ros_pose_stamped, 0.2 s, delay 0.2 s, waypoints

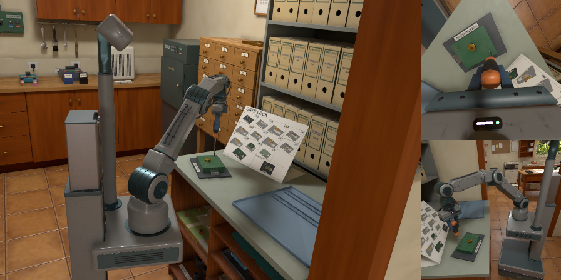R 439 499 206, -1 1 -100, 38 92 1, 32. Base. Camera -33 -1118 750, 25 91 -35, 97 -24 7
pose: {position: {x: 0.4395, y: 0.4991, z: 0.2059}, orientation: {x: -0.194, y: -0.981, z: -0.004, w: 0.004}}
gripper: {position: 0.0315}
base: {forward: 0.0000, left: 0.0000, turn_left: 0.000}

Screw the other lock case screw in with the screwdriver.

pose: {position: {x: 0.4388, y: 0.4971, z: 0.2027}, orientation: {x: -0.627, y: -0.779, z: -0.001, w: 0.000}}
gripper: {position: 0.0218}
base: {forward: 0.0004, left: 0.0001, turn_left: 0.001}
